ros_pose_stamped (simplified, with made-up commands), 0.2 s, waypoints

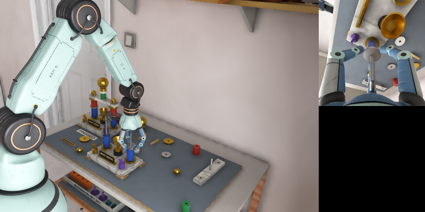R 395 -56 120, 0 0 -100, 100 -2 0, 46, tips 0 -31 146, 25 15 147, -29 16 147. Base. Camera -351 -727 754, 74 53 -41, 60 -80 6
pose: {position: {x: 0.3955, y: -0.0559, z: 0.1201}, orientation: {x: -0.713, y: -0.701, z: 0.000, w: 0.000}}
gripper: {position: 0.0462}
thumb: {thumb_x: 0.0000, thumb_y: -0.0308, thumb_z: 0.1465}
index: {index_x: 0.0255, index_y: 0.0153, index_z: 0.1466}
middle: {middle_x: -0.0287, middle_y: 0.0159, middle_z: 0.1468}
base: {forward: 0.0000, left: 0.0000, turn_left: 0.000}

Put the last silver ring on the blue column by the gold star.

pose: {position: {x: 0.3959, y: -0.0562, z: 0.1251}, orientation: {x: -0.713, y: -0.701, z: 0.000, w: 0.000}}
gripper: {position: 0.0531}
thumb: {thumb_x: 0.0000, thumb_y: -0.0340, thumb_z: 0.1464}
index: {index_x: 0.0296, index_y: 0.0174, index_z: 0.1465}
middle: {middle_x: -0.0308, middle_y: 0.0171, middle_z: 0.1467}
base: {forward: 0.0000, left: 0.0001, turn_left: 0.000}
